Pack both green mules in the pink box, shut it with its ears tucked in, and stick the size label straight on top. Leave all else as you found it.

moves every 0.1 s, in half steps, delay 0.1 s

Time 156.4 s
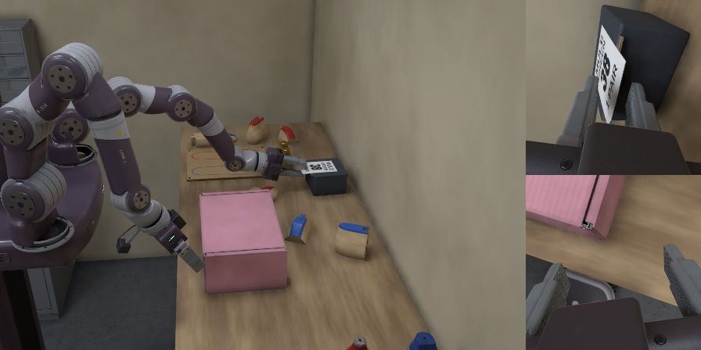C529 R464698522543585529556500417094e418583508 L541717668596522516479598497030e445651640

L502498500
hold
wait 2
L498498500500500500470
hold
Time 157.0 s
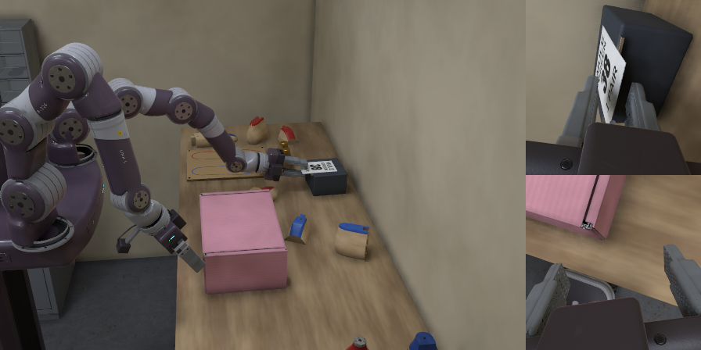C529 R464698522543585529556500417094e418583508 L541717668596521516480598496030e445652640

hold
hold
hold
hold
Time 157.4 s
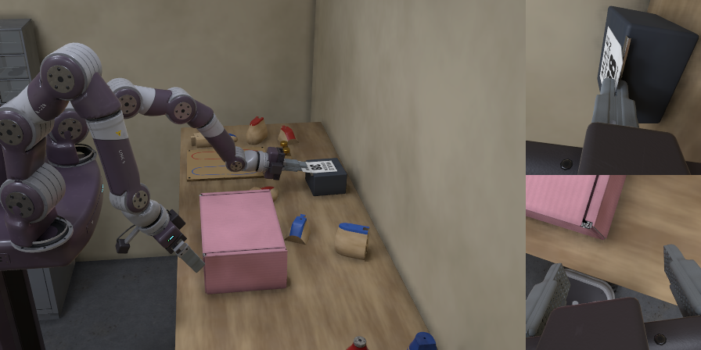C529 R464698522543585529556500417094e418583508 L541716668597519516481598497000e445652640

hold
R498498500
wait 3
L496506498
L496504498499500506500
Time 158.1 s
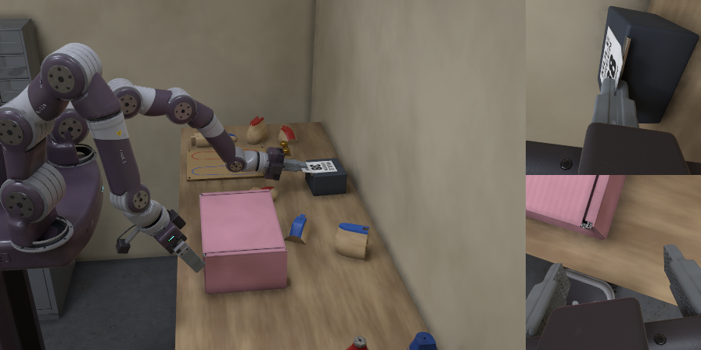C529 R464698522543585529556500417094e418583508 L541716668597519516481598497000e445652640

L498502500499500508500
L498498500499500508500
L498494500499500508500
L498490500499500508500
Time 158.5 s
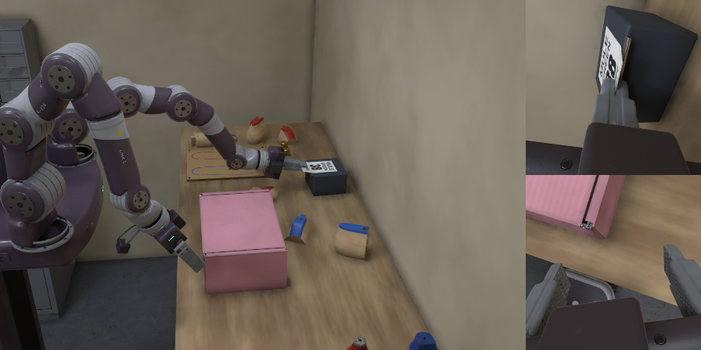C529 R464698522543585529556500417094e418583508 L541715668596524516477597496000e445649640

L500486500499500508500
L500484500499500506500
L500486500499498506500
L500488500499498508500
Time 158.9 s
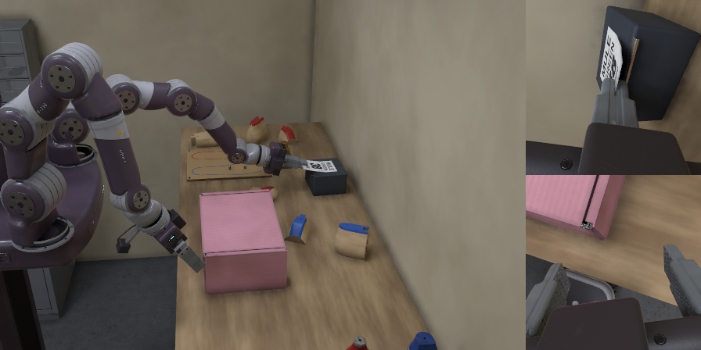C529 R464698522543585529556500417094e417583508 L542713669595528516472596495000e445646640

L500488500497500508500
L502488500497500506500
L502488500499498506500
L502488500499498508500
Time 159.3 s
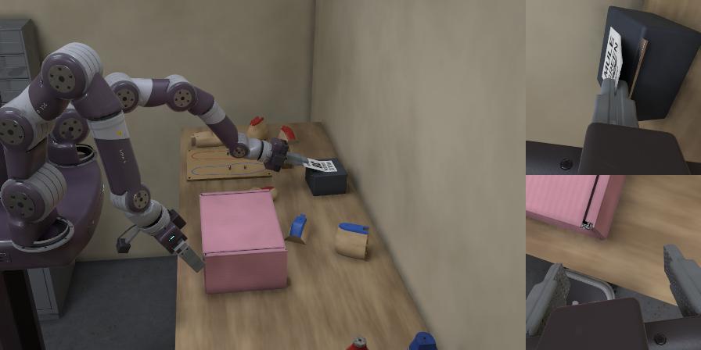C529 R464698522543585529556500417094e417583508 L542711669593534516467594494000e445641640

L502490498499500508500
L502490498499500506500
L500488500499500506500
L500488500499500506500
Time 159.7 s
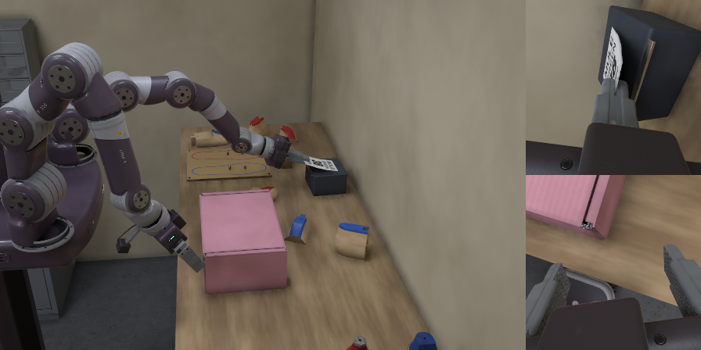C529 R464698522543585529556500417094e417583508 L543710669591539516462592493000e445638639

L500488500500500504500
L502490498500500504500
L502490498500500504500
L500492498
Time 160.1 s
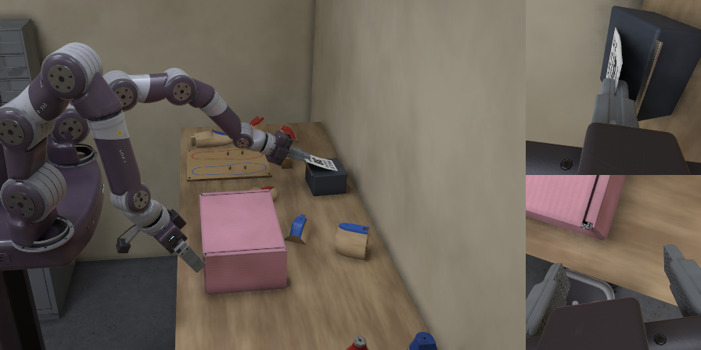C529 R464698522543585529556500417094e417583508 L544708669590542516459591493000e445637639

hold
hold
hold
L498496500
L498494500
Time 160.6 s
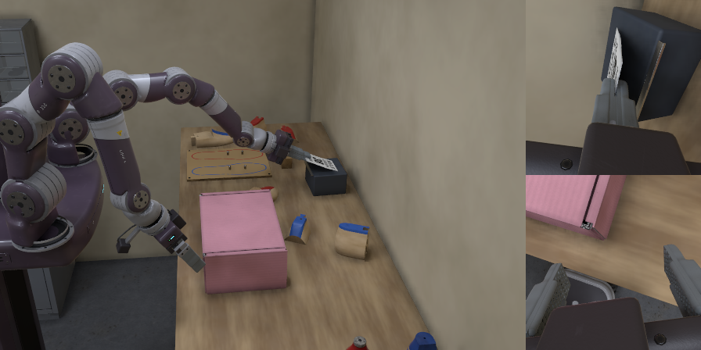C529 R464698522543585529556500417094e417583508 L544707669589542516459591493000e445636639

L498492500
L498490500
L500486498
L500486498
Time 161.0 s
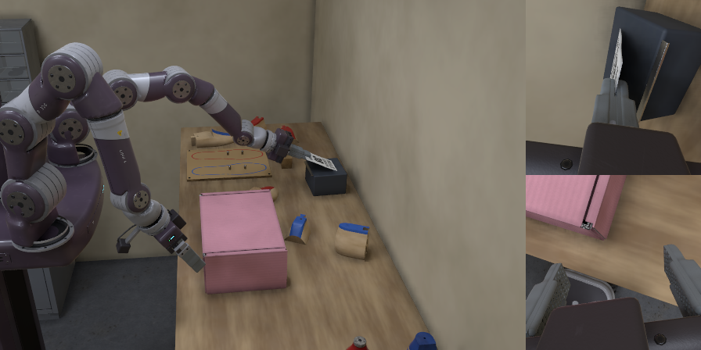C529 R464698522543585529556500417094e417583508 L544706669589542516459591493000e445635639

L498486498
L498488498
L498486498
L500486500
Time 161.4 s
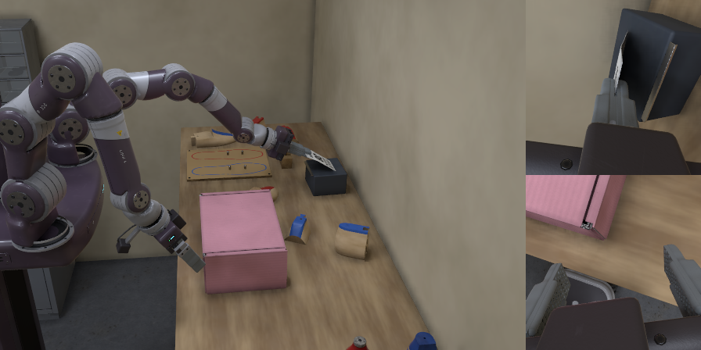C529 R464698522543585529556500417094e417583508 L544703669589542516459591493000e445633638

L500486500
L498486500
L498488500
L498492500
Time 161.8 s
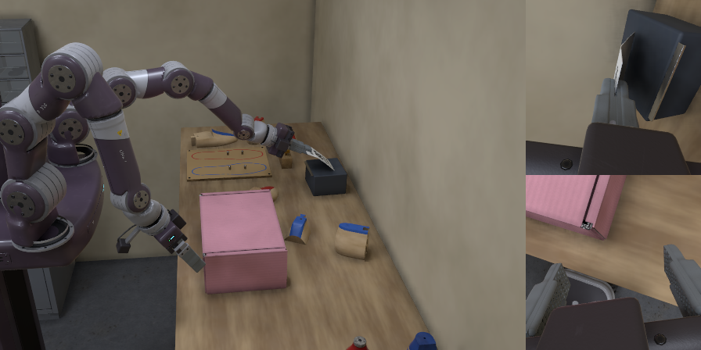C529 R464698522543585529556500417094e417583508 L544701669589542516459591493000e445631638

hold
hold
R500496500500500500460 L494484497
R504496502500500500460 L489470495
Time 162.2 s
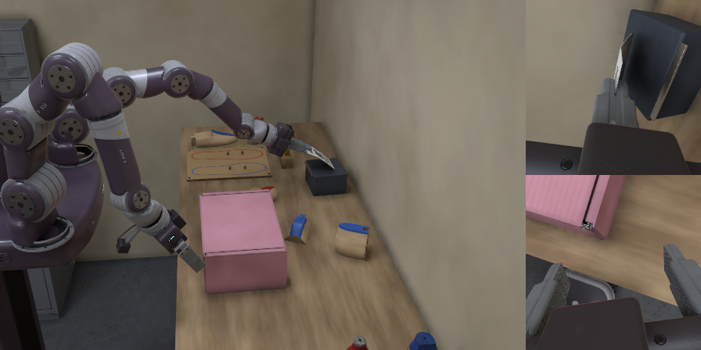C529 R464698522543585529556500417094e417583508 L544701669589542516459591493000e444631638

R509494505500498498460 L481460492
R515492508500498498460 L474458485500502502500
R521490512500496498460 L467460474
R524490517500494500475 L462468462498500504500
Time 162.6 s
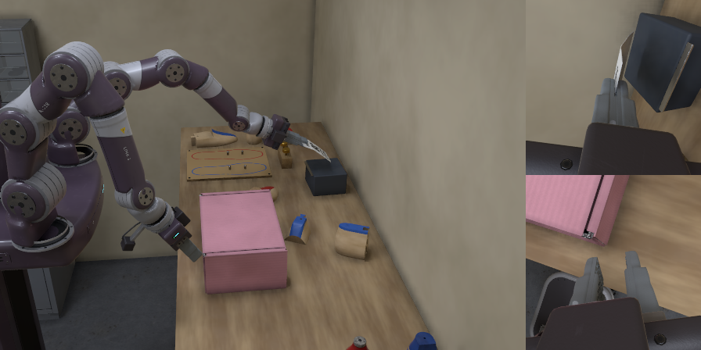C529 R468697524543585530557499418014e418583509 L539692666589542515458591493000e441620636

R530490521502492498500 L459474449500500504500
R532490524502492498500 L458476441500502504500
R532490524502492498500 L459482439500502504500
R530492523500492498500 L460484441
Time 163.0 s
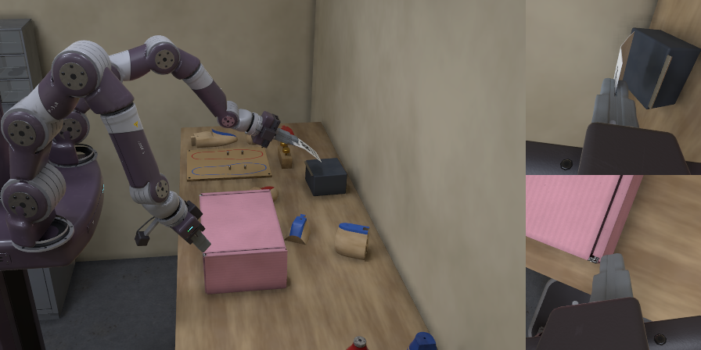C529 R474695529542585533562500422000e422583511 L530687655588545515456590493000e436610630

R526494521500494498500 L462490441
R522496521502494498500 L462492443500502502500
R520496518502494498500 L462494443
R518496518500494500500 L462496443
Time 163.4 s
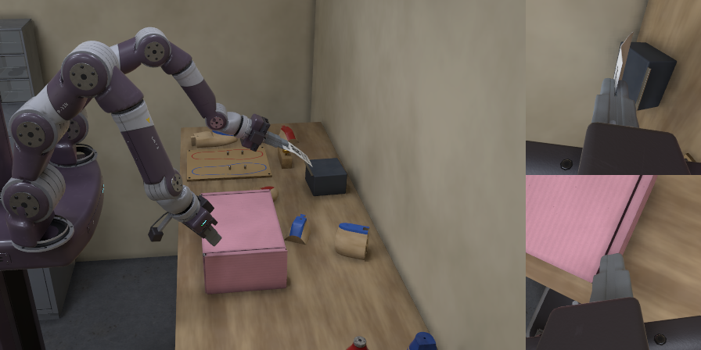C529 R480694533541584535566500425000e425584513 L522686643588546514455589493000e432603623

R518496518500496500500 L464496444498500502500
R518496518500496498500 L464496442
R518496518502494498500 L465496440500502502500
R516496518 L467496438
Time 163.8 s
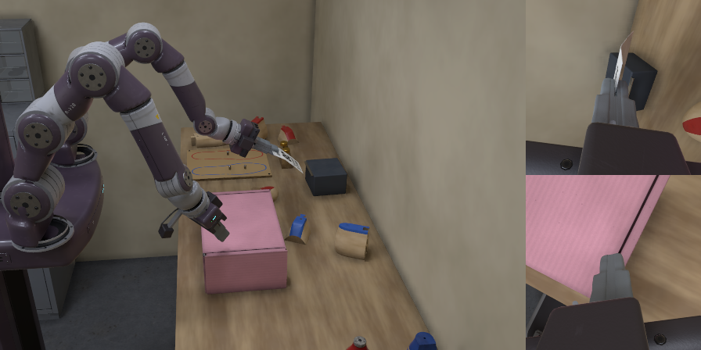C529 R484694537540584537568500427000e428585515 L515685631587546514454589493000e428599617

R516496518500496500500 L469498438
R516496520500494498500 L469498438
R518496522500494498500 L469496438500502502500
R518496520500494498500 L469496438
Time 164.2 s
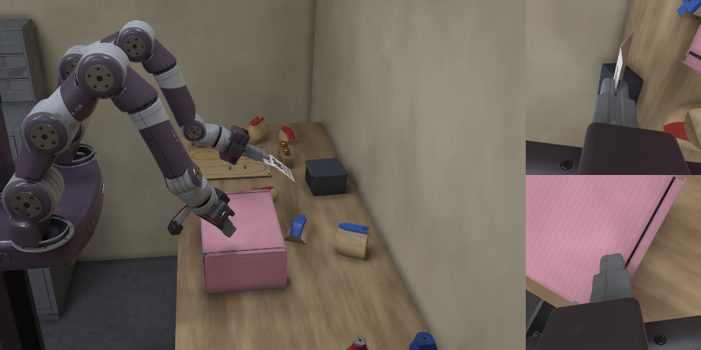C529 R488694542539584539571500430000e430586516 L508685618587547513453588493000e425596609

R516496520500494500500 L467498438
R516498520502496500500 L465500440
R516498520502496498500 L465500440500500502500
R518500522500494498500 L465498438
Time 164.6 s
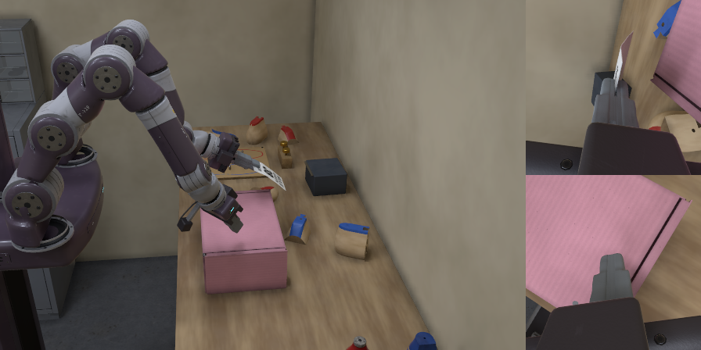C529 R492694546537584540574500432000e433587518 L501685605587548513453588493000e422594601

R520498522500494500500 L465498438500502502500
R520498522500494500500 L465500440
R522498523 L467502440498502502500
R523500525500496498500 L467506440
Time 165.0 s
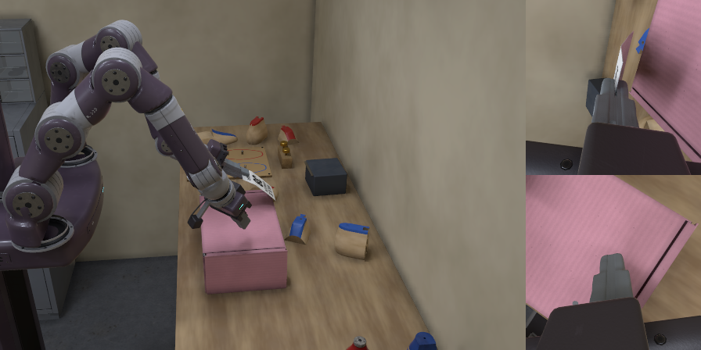C529 R497694551536584542576500435000e436589520 L494685592586549513452587493000e418593593

R523502527500494498500 L468506440
R523500529502494500500 L470510442500502500500
R521502527502494500500 L470510444500502502500
R519502524 L472506449500502502500
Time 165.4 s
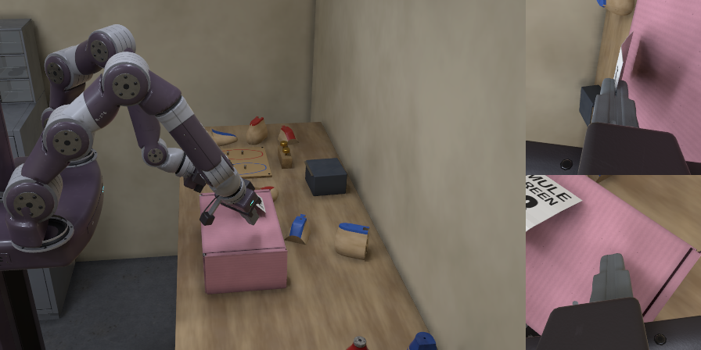C529 R502695556534583544579500439000e440592523 L488687580586549512451587493000e416594585

R514500520500496498500 L477504457
R508498515 L483504470
R503498510 L492502483
R500498504500500500500
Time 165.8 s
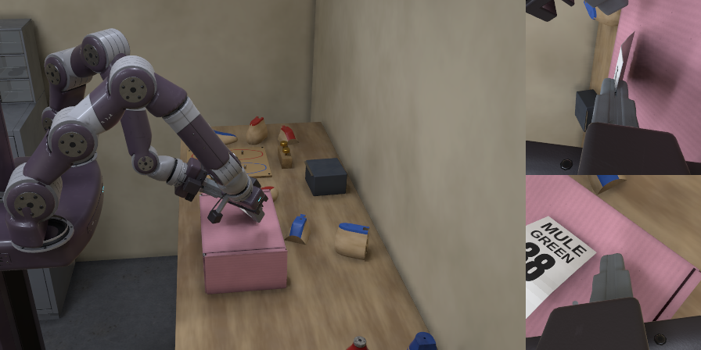C529 R504695559533583544580500440000e441594525 L484688573586550511451587493000e414595580

L498498500
hold
hold
L500498502
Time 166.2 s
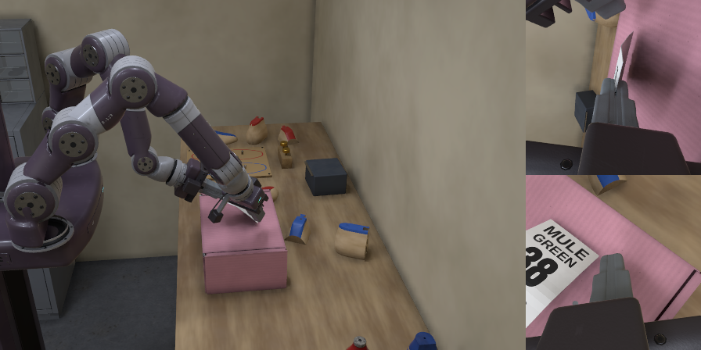C529 R504695559533583544580500440000e441594525 L484688573586550511451587493000e414594580

L504498500
L506498501
L506500501
L506502501
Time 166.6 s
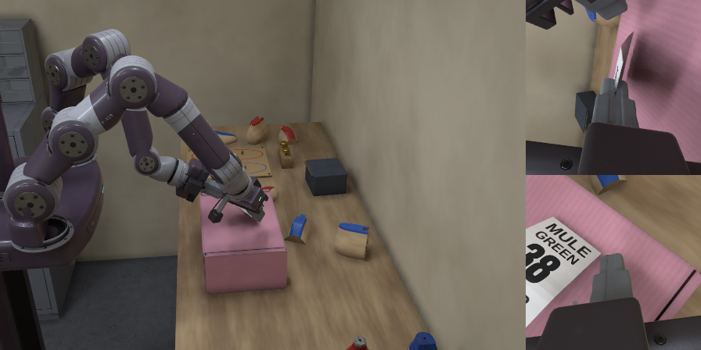C529 R504695559533583544580500440000e441594525 L486688573586550511451587493000e415595580

L506504501
L504506502
L500508502
L496508500
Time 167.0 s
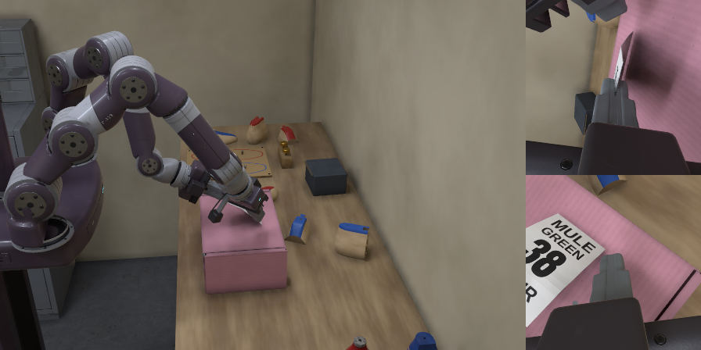C529 R504695559533583544580500440000e441594525 L487690573586550511451587493000e417596580

L492506499
L490506499
L490508501
L490508501
